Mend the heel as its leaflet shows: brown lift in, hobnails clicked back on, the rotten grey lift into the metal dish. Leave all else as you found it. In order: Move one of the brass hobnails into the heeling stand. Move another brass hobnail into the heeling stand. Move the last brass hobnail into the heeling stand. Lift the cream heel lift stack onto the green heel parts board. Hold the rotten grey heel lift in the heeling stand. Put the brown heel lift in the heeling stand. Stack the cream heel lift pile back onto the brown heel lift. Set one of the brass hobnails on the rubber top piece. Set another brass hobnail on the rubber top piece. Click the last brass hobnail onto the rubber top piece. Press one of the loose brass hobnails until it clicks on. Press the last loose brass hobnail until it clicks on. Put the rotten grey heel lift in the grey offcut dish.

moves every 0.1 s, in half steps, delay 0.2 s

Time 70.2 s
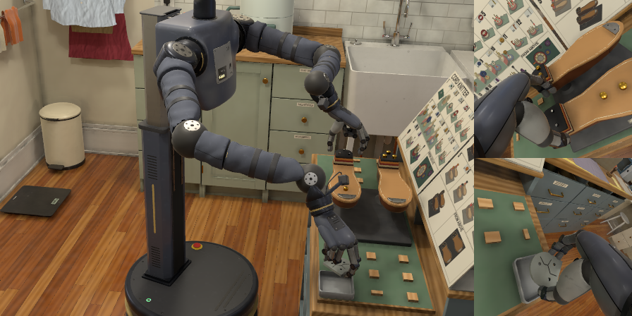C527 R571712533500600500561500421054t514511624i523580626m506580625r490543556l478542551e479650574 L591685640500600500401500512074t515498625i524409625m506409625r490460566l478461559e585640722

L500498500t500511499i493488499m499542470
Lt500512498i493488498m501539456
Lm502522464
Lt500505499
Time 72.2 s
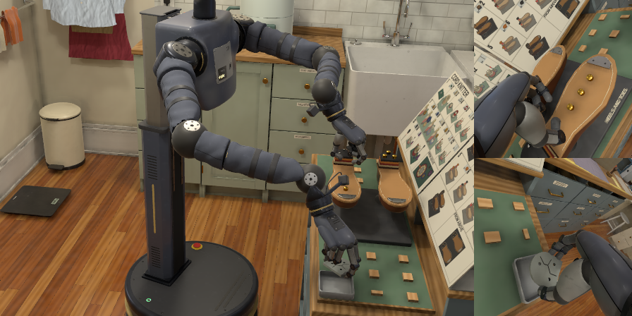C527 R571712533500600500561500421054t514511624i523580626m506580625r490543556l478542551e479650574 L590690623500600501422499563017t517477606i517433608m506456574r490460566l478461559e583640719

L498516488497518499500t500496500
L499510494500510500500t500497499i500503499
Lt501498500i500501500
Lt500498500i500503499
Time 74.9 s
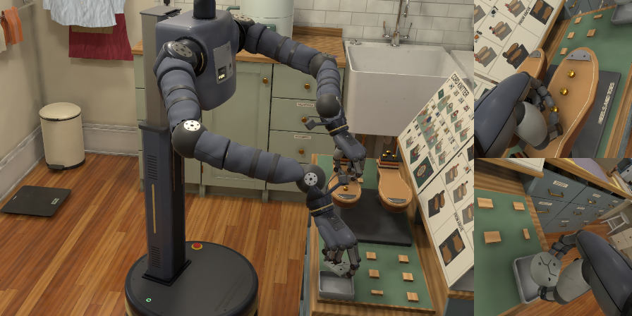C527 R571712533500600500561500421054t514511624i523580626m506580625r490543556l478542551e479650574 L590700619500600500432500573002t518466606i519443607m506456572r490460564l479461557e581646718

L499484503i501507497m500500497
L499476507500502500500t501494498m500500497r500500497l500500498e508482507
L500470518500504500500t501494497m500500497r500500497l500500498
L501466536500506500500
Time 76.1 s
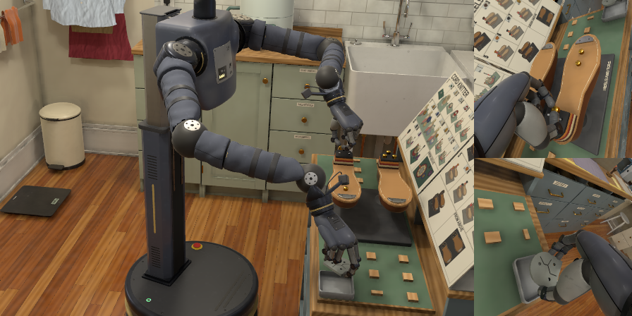C527 R571712533500600500561500421054t514511624i523580626m506580625r490543556l478542551e479650574 L589686644501600499443501582002t518466606i519443608m506455563r490459557l478459551e591638745

hold
hold
L503510501
L504520500
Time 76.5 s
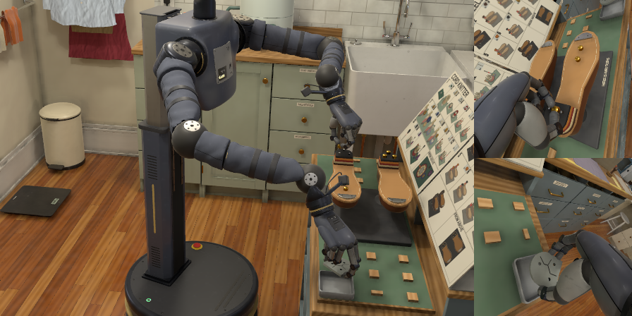C527 R571712533500600500561500421054t514511624i523580626m506580625r490543556l478542551e479650574 L589686645500600500443500582002t518466606i519443608m506455563r490457556l478458551e591638746

L504520500
L502514499
L500510500
L498510501
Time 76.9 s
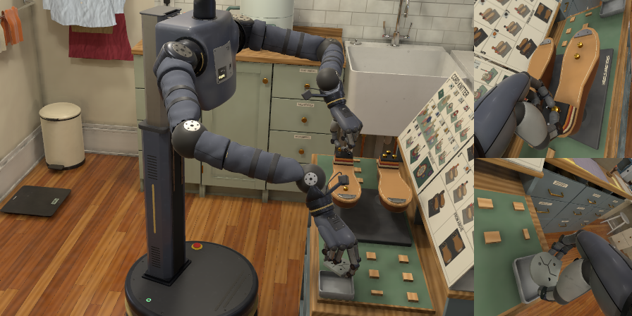C527 R571712533500600500561500421054t514511624i523580626m506580625r490543556l478542551e479650574 L590690645500600500443500582002t518466606i519443608m506455563r490457556l478458551e590640746

hold
hold
hold
hold
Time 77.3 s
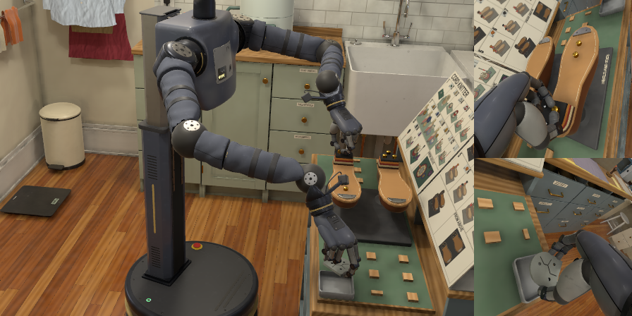C527 R571712533500600500561500421054t514511624i523580626m506580625r490543556l478542551e479650574 L589691645500600500443500582002t518466606i519443608m506455563r490457556l478458551e590641746

hold
hold
Lt500497499i501504498
Lt499500500i500501500
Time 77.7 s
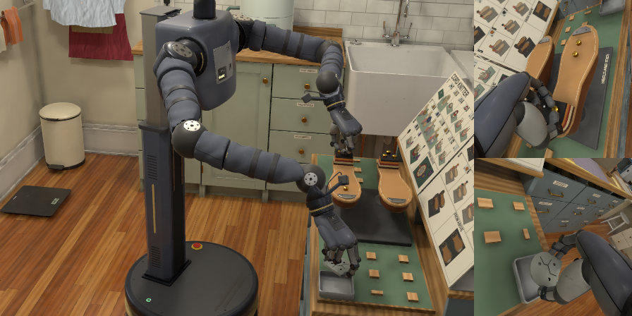C527 R571712533500600500561500421054t514511624i523580626m506580625r490543556l478542551e479650574 L589691645500600500443500582002t518466606i519443608m506455563r490457556l478458551e590641746

Lt500502500i500498500
Lt500503501i499497500
Lt500504500i499496500
Lt500507501i499491500m500501503r500501502l500501501
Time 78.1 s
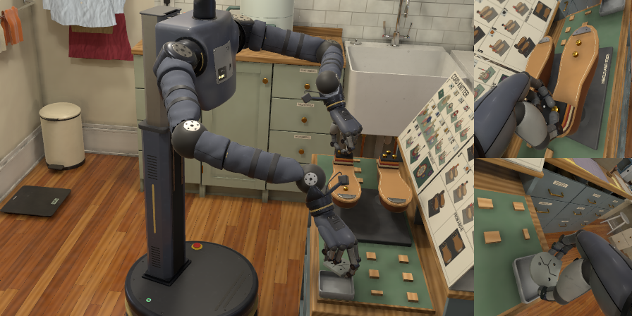C527 R571712533500600500561500421054t514511624i523580626m506580625r490543556l478542551e479650574 L589691645500600500443500582003t518467606i519442608m506455563r490457556l478458551e590641746

Lt500504500m500501507r500500504l501502505
Lm500502507r500501505l500501503
Li500499499m500501507r500503505l501501506
Lm500500505r500503504l500501504
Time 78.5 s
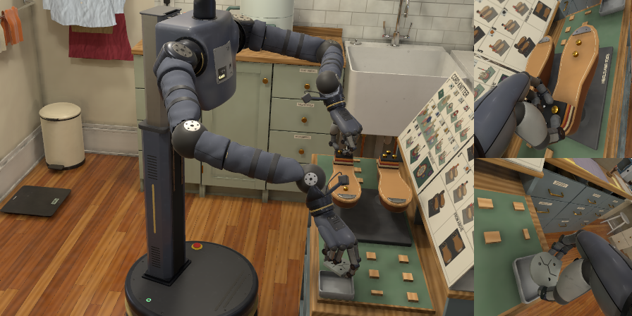C527 R571712533500600500561500421054t514511624i523580626m506580625r490543556l478542551e479650574 L590691645500600500443500582013t518473607i518434608m506456567r490457559l478460554e590641746

L501490497r500502503
L500476491r500500502l500500502
L499472471500496500500m500500501r500500502
L496484441500492500500l501500501
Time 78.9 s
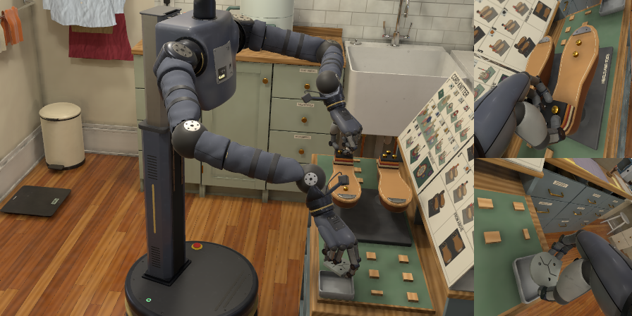C527 R571712533500600500561500421054t514511624i523580626m506580625r490543556l478542551e479650574 L590690645500600500443500582013t518473607i518434607m506457573r490461564l478461558e590640745

L498498418500490500500r500499501
Rt503526496i498489498m501488497 L497508404502490499500e474494403
L497516407499490498500
L498524413499490498500
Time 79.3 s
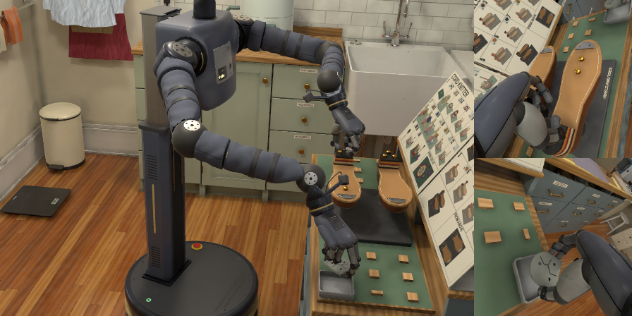C527 R571712533500600500561500421054t514511624i523580626m506580625r490543556l478542551e479650574 L589687631499600500438499579013t518473607i518434607m506457574r490460566l479460559e587639727

L498528431499490498500
L498522449
L500516470497496499500
L499508489
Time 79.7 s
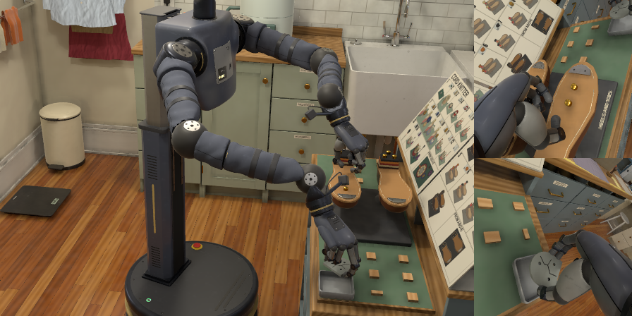C527 R571712533500600500561500421055t516511625i522580625m507580625r490543556l478542551e479650574 L589692613500600501433499574013t518473607i518434607m506457574r490459566l479460559e579641711

hold
Rt500526496 L501498502
hold
hold
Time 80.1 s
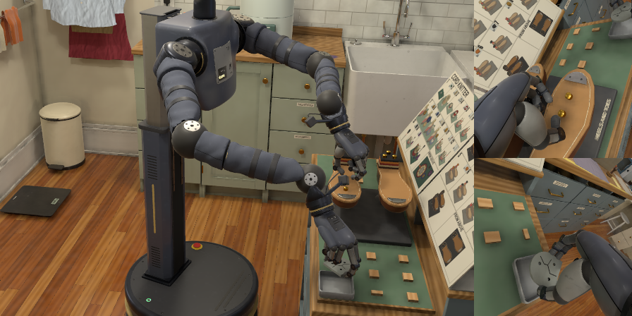C527 R571712533500600500561500421055t516510625i522580625m507580625r490543556l478542551e479650574 L588694611500600500432500573013t518473607i518434607m506457574r490459566l479460559e578642710

L500512500
L498524501
L496528500
L497524499
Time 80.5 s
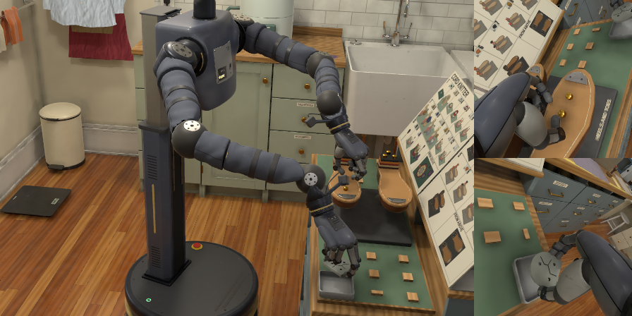C527 R571712533500600500561500421054t514511624i522580625m507580625r490543556l478542551e479650574 L589696611500600500432500573013t518473607i518434607m506457574r490459566l479460559e577643710

L500514500
hold
hold
hold
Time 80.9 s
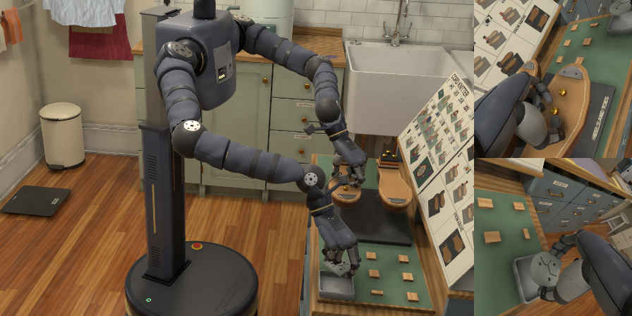C527 R571712533500600500561500421054t514511624i522580625m507580625r490543556l478542551e479650574 L588700610500600500432500573013t518473607i518434607m506457574r490459566l479460559e577645710

Lt500495500i500505501
hold
Rt502525496i500490499 Li500505500
Lt500498500i501506500
Li501506500
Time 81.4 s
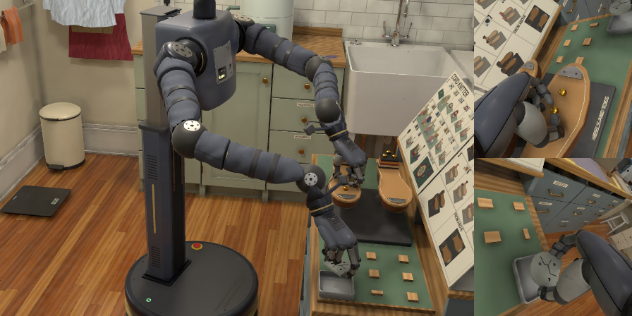C527 R571712533500600500561500421054t515511624i523580625m507580625r490543556l478542551e479650574 L588700610500600500432500573006t518469607i518438608m507457574r490459566l479460559e577645710

Lt500498500
Lt500500499i500501499
Lt500499498i500502498m500500499
Lt500496497i500505497m500500497r500500497l500500497
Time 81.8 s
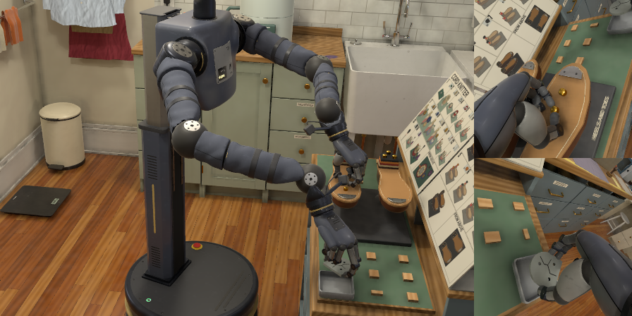C527 R571712533500600500561500421054t515511624i523580625m507580625r490543556l478542551e479650574 L588700610500600500432500573003t518468607i519443609m507457574r490459566l479460559e577645710

Lt501495497i501506497
Lm500500497r500500497
Lt500495498i501507497m500500497r500500497l501500498
L499494503m500500497l501499498
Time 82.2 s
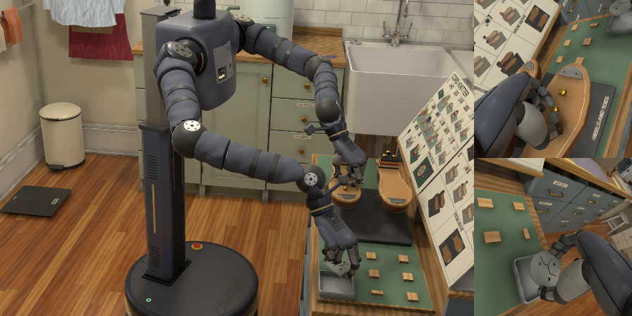C527 R571712533500600500561500421054t515511624i523580625m507580625r490543556l478542551e479650574 L588700610500600500432500573001t518466605i518443608m507457571r490460563l479460557e577645710

L499484503m500500497r500500497l501499498
L502476508m500500497r500500497l500500498e509480504
L504474516500502500500
L508470532500506500500m500500497r500499497l500500498
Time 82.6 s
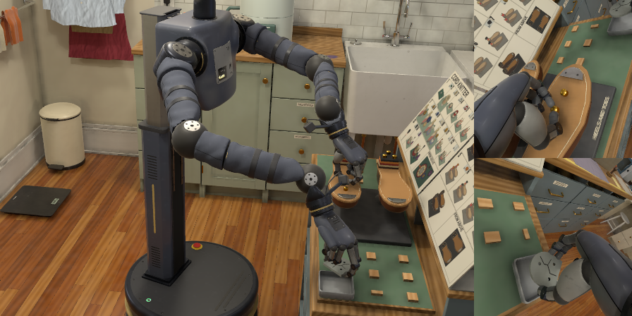C527 R571712533500600500561500421054t515511624i523580625m507580625r490543556l478542551e479650574 L588697611500600500432500573001t518466606i518443608m507457567r490460560l479460554e578643711

L513466550500508500500
L518464569501508502500
L519468585501510502500m500499498r499499499l500499499
L521474588500510500500e533488589
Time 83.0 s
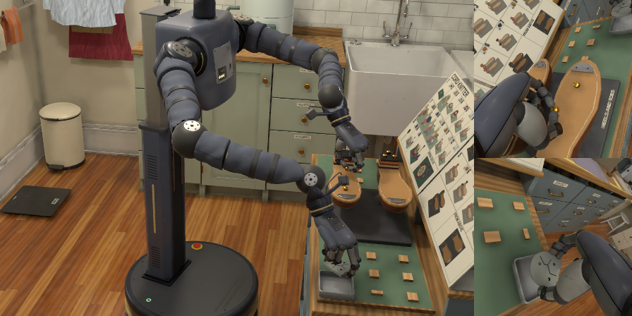C527 R571712533500600500561500421054t515511624i523580625m507580625r490543556l478542551e479650574 L591690622500600500436500577001t518466606i518443608m507457564r491459557l479460552e584640722

L520486586501510502500e526488588
L517494575501508502500m500499500r500498499l500499499
L513500554503506501500
L508502532502504499500
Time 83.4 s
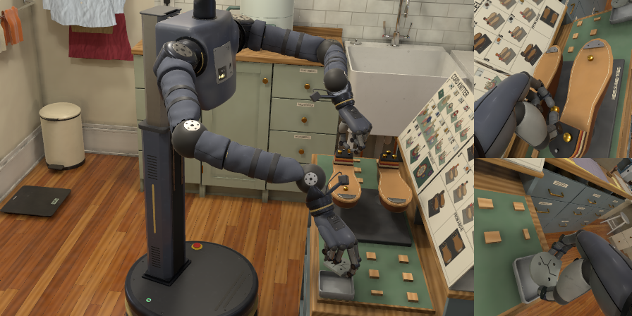C527 R571712533500600500561500421054t515511624i523580625m507580625r490543556l478542551e479650574 L595686640500600499441501581001t518466606i518443608m507455563r490458556l478458551e590638741

L502500512500502500500
hold
hold
hold
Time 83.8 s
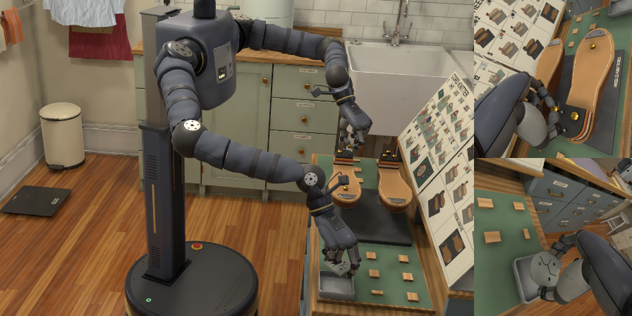C527 R571712533500600500561500421054t515511624i523580625m507580625r490543556l478542551e479650574 L596686644500600500443500582002t518466606i518443608m507455563r490457556l478458551e591638746

L501512502
L503522501
L502522499
L500516500
L498512501
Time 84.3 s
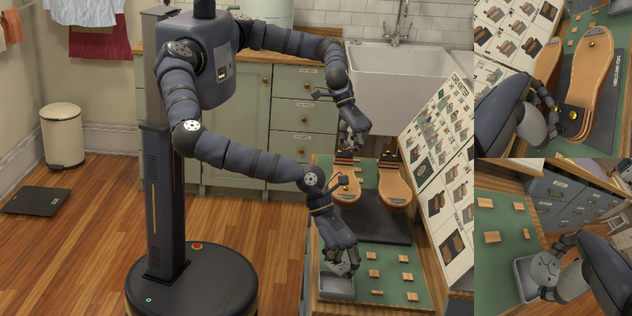C527 R571712533500600500561500421054t515511624i523580625m507580625r490543556l478542551e479650574 L597689644500600500443500582002t518466606i518443608m507455563r490457556l478458551e590640745

L498510501
L500506500
hold
Rt503526496m499488497
